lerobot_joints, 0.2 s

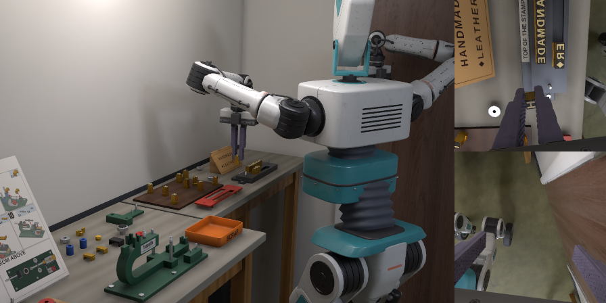R joints 10 115 20 125 -52 98 -139, 280 -340 240, 0 0 -100, 0 -100 0, 128. L joints 109 25 -109 92 -73 80 6, 479 103 86, -1 1 -100, -83 -55 0, 14. Torso joints 333. Base. Camera -1238 1365 632, 79 -56 -24, -57 -82 2
{"right_j1.pos": 9.7, "right_j2.pos": 114.9, "right_j3.pos": 20.0, "right_j4.pos": 125.5, "right_j5.pos": -52.3, "right_j6.pos": 98.0, "right_j7.pos": -139.4, "right_grip.pos": 100, "left_j1.pos": 108.7, "left_j2.pos": 24.8, "left_j3.pos": -108.7, "left_j4.pos": 91.6, "left_j5.pos": -73.1, "left_j6.pos": 80.0, "left_j7.pos": 6.0, "left_grip.pos": 11, "t1.pos": 333.4, "forward.pos": 0.0, "left.pos": 0.0, "turn_left.pos": 0.0}

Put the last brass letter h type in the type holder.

{"right_j1.pos": 9.7, "right_j2.pos": 114.9, "right_j3.pos": 20.1, "right_j4.pos": 125.4, "right_j5.pos": -52.2, "right_j6.pos": 98.0, "right_j7.pos": -139.4, "right_grip.pos": 100, "left_j1.pos": 107.1, "left_j2.pos": 16.1, "left_j3.pos": -106.5, "left_j4.pos": 86.4, "left_j5.pos": -72.7, "left_j6.pos": 79.9, "left_j7.pos": 6.5, "left_grip.pos": 0, "t1.pos": 333.4, "forward.pos": 0.0, "left.pos": 0.0, "turn_left.pos": 0.0}
